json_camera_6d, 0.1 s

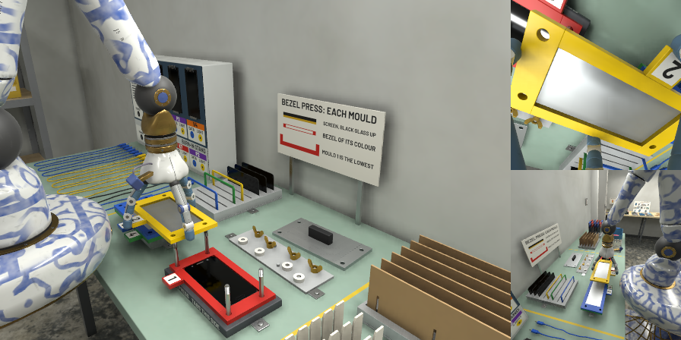R -174 100 793, 3 94 34, -62 -25 74, 142, tips 0 -80 146, 73 39 145, -72 39 146. Base. Camera 473, -2 -94 -35
{"arm": {"position": [-0.174, 0.100, 0.793], "rotation": [-0.782, 0.233, -0.578, -0.623, -0.253, 0.740], "gripper": 0.142, "thumb": [0.000, -0.080, 0.146], "index": [0.073, 0.039, 0.145], "middle": [-0.072, 0.039, 0.146]}, "base": [0.000, 0.000, 0.000]}

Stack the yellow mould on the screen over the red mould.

{"arm": {"position": [-0.142, 0.113, 0.750], "rotation": [-0.783, 0.232, -0.578, -0.622, -0.248, 0.743], "gripper": 0.132, "thumb": [0.000, -0.069, 0.149], "index": [0.048, 0.030, 0.151], "middle": [-0.048, 0.030, 0.152]}, "base": [0.000, 0.000, 0.000]}
